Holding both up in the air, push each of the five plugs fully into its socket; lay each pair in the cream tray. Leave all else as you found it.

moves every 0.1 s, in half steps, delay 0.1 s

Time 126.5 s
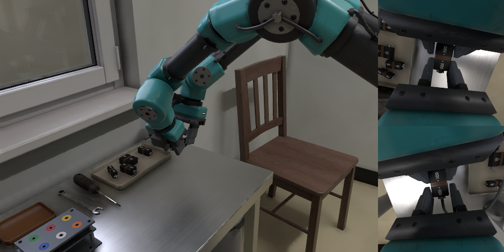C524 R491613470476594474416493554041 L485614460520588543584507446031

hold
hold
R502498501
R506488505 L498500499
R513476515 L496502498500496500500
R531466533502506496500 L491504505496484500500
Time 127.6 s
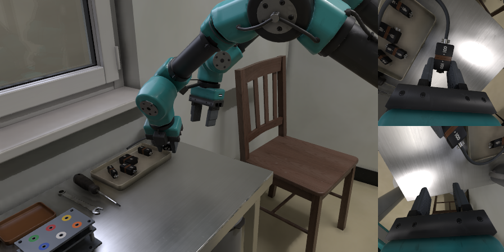C524 R509605486483597484428499569049 L479616466506592539599500485031

R571502555512530484500 L475508537493436501500
R553500542508524488500 L478506536497438501500
R536500527506516492500 L479506534499442502500
R526500520505510494500 L479506534499444502500
R514502512502506496500 L480506530503448504500
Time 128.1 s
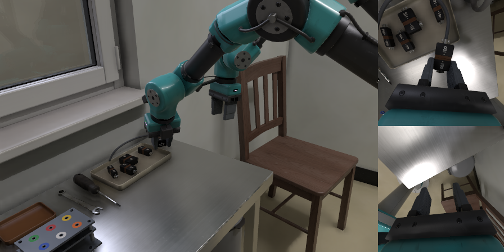C524 R524605497492600495444500583049 L473618475485594532591500542031

L483504530504450504500
L481504529505450503500
L482504527505456503500
L488504521504464504500
L491502513504476504500
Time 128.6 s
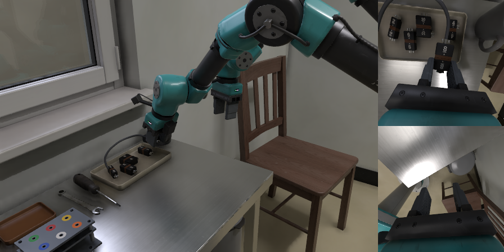C524 R525605498493600495446500584049 L468620483470592525564500577031

hold
hold
hold
hold
hold
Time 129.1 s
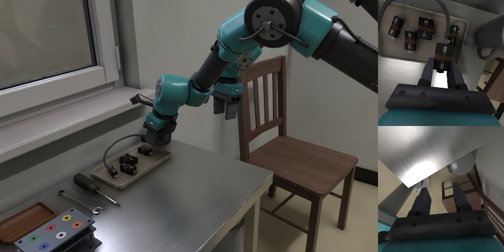C524 R525605498493600495446500584049 L467620484467591524558500582031

L496512503
L490528506
L482550509
L479564512
L484560510
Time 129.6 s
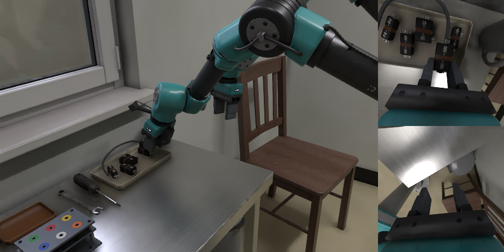C524 R525605498493600495446500584049 L465628486467591524558500581031

L490548506
L496532503
L497520501500500500510
L500510500500500500506
L500506500
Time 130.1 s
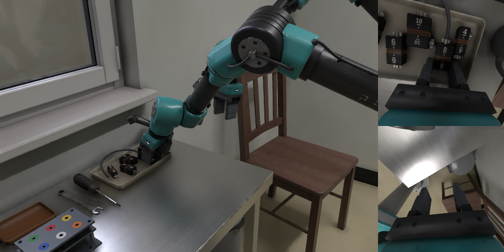C524 R525605498493600495446500584049 L463638487467591524558500582039

hold
hold
hold
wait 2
L500488500
L501474498
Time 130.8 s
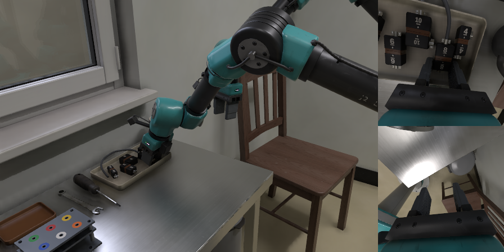C524 R525605498493600495446500584049 L463638487467591524558500582037

L510454489497500496500
L521440479494500490533
L537430465489500486500
L553430452486500479500
L559432444485500477500
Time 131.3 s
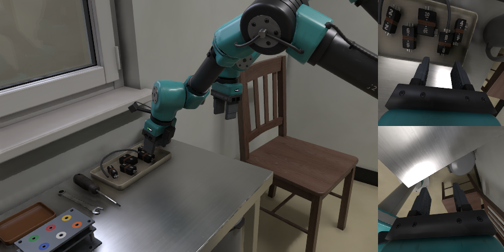C524 R525605498493600495446500584049 L469623481474595519558500582053

L557438448484500479500
L544450461487500482500
L529468474491500487500
L513486487
hold
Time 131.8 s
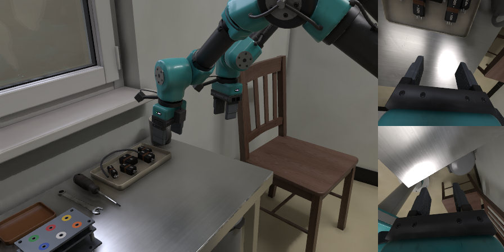C524 R525605498493600495446500584049 L480610471489599509558499582070

hold
hold
hold
hold
hold
